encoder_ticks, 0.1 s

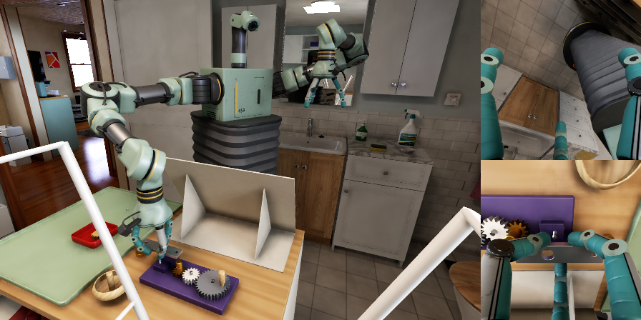R joints 90 81 -114 93 -113 78 -9, 383 -546 77, 0 1 -100, -100 1 0, 33, tips 0 -23 146, 19 8 146, -26 15 147. L joints 119 36 -85 120 -99 119 -44, 360 134 405, 0 0 -100, 0 -100 0, 142, tips 0 82 147, 71 -41 147, -71 -41 147. Torso joints 477. Base. Camera 942 -725 526, -73 59 -34, 62 78 2
3069,2967,754,3110,761,2933,1951,33,0,-23,146,19,8,146,-26,15,147,3400,2459,1079,3411,918,3405,1547,142,0,82,147,71,-41,147,-71,-41,147,477,0,0,2048

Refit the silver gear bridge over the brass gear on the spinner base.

3083,2885,738,3038,793,2926,1963,18,0,-21,145,14,8,144,-16,9,144,3402,2460,1081,3413,920,3406,1549,142,0,82,147,71,-41,147,-71,-41,147,476,0,0,2048
